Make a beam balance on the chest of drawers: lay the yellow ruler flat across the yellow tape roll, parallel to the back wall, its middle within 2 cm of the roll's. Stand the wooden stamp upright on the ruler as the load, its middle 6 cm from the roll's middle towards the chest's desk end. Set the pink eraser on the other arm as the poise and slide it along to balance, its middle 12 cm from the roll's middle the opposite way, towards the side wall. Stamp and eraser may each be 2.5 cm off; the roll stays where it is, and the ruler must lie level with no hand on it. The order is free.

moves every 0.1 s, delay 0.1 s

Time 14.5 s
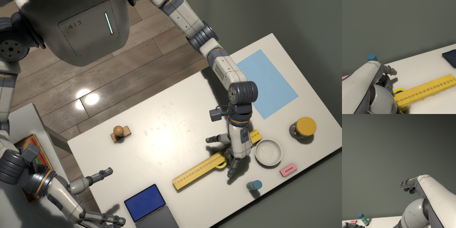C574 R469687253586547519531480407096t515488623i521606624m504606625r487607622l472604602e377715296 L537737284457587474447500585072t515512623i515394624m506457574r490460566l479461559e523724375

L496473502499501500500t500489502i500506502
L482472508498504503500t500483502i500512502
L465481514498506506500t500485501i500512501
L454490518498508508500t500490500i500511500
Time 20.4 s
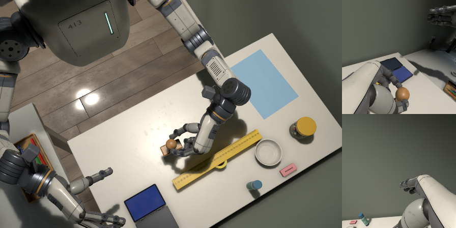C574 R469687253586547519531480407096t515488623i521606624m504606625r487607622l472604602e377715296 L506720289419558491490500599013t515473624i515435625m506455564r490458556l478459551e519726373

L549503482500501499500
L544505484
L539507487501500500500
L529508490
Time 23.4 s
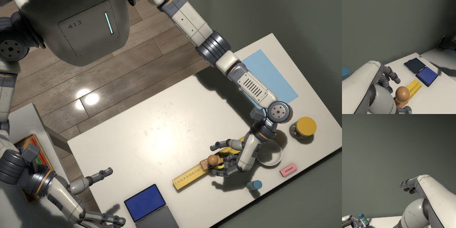C574 R469687253586547519531480407096t515488623i521606624m504606625r487607622l472604602e377715296 L532728280419558494492500600033t515487624i515420625m506457574r490460566l478461560e529710358

L508474501502491499500t500507500i500493500
L514479501503485498500
L516488501503482498500
L517495501503482498500
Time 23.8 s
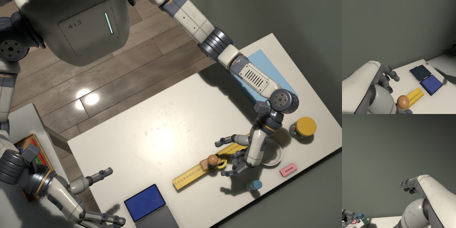C574 R469687253586547519531480407096t515488623i521606624m504606625r487607622l472604602e377715296 L537719280422560483476497597043t515493624i515413625m506457574r490460566l478461560e531710362

L516499501503482498500
L516499500503482498500
L516500500503482498500
L516500500503482498500
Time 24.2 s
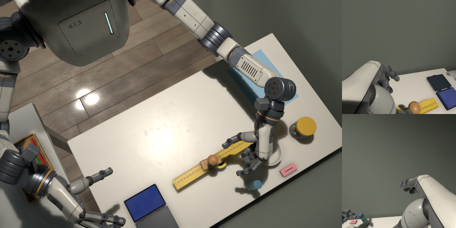C574 R469687253586547519531480407096t515488623i521606624m504606625r487607622l472604602e377715296 L544718280431563466451493587043t515493624i515413625m506457574r490460566l478461560e531713368

L516500501503482498500
L516499500503482498500
L516499500503482498500
L516499500503482498500
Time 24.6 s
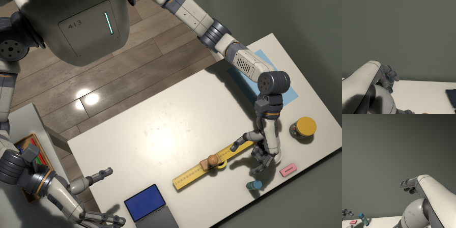C574 R469687253586547519531480407096t515488623i521606624m504606625r487607622l472604602e377715296 L552718280444567452430491570043t515493624i515413625m506457574r490460566l478461560e531715372

L516500500503482498500
L516500500503482497500
L516499499503482497500
L516499499503482498500
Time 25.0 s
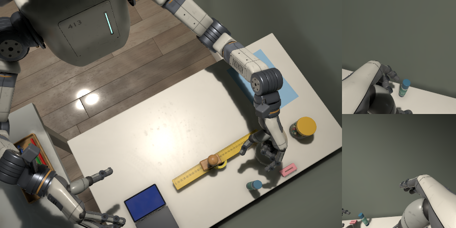C574 R469687253586547519531480407096t515488623i521606624m504606625r487607622l472604602e377715296 L560718280460572443413491549044t515493624i515413625m506457574r490460566l478461560e530716372

L516499499503482498500
L516500499503482498500
L516500499503482498500
L516502500503482498500
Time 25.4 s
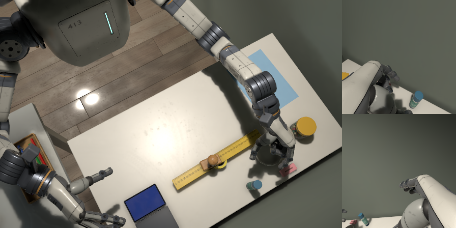C574 R469687253586547519531480407096t515488623i521606624m504606625r487607622l472604602e377715296 L568718279478575438403491523044t515493624i515413625m506457574r490460566l478461560e530716369

L516503499503481497500
L516503499503482497500
L515505498503482498500
L516508498503482498500
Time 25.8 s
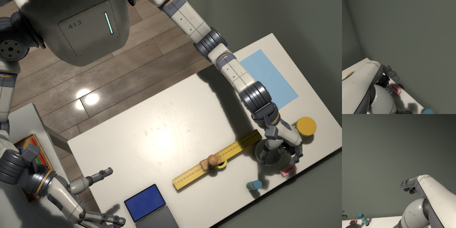C574 R469687253586547519531480407096t515488623i521606624m504606625r487607622l472604602e377715296 L575720279498579438400494496044t515493624i515413625m506457574r490460566l478461560e528715364

L516513498503482498500
L516517499503482498500
L515526498503483498500
L512531498503486498500e494497490
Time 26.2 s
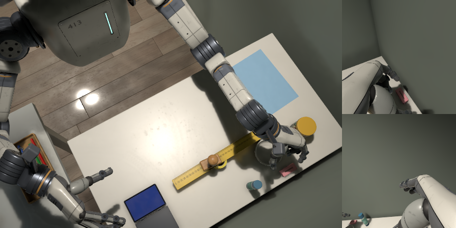C574 R469687253586547519531480407096t515488623i521606624m504606625r487607622l472604602e377715296 L583726279515582444405497469044t515493624i515413625m506457574r490460566l478461560e525713357

L509528499502490498500
L507520499501493498500
L503511499501496499500
L501503500
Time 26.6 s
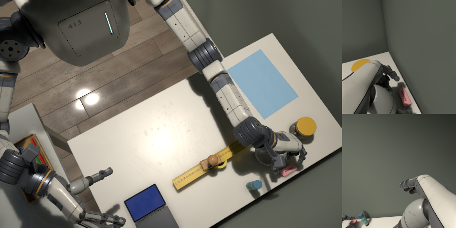C574 R469687253586547519531480407096t515488623i521606624m504606625r487607622l472604602e377715296 L587738279525583450410500456044t515493624i515413625m506457574r490460566l478461560e523712353

hold
hold
L507511498
L514521497500501500500
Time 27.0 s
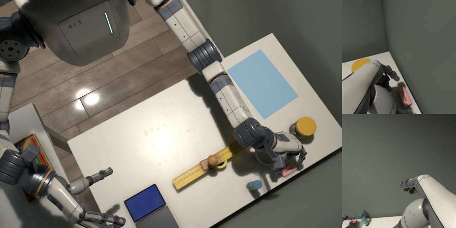C574 R469687253586547519531480407096t515488623i521606624m504606625r487607622l472604602e377715296 L587738279525583450410501456044t515493624i515413625m506457574r490460566l478461560e523712353

L513524497
L508521498500501500500
L503518499
L501515500
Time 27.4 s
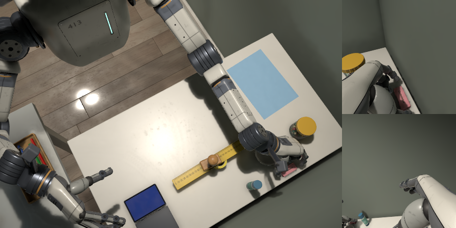C574 R469687253586547519531480407096t515488623i521606624m504606625r487607622l472604602e377715296 L592748278524583450410500457044t515493624i515413625m506457574r490460566l478461560e523710351

L500509500
hold
hold
hold
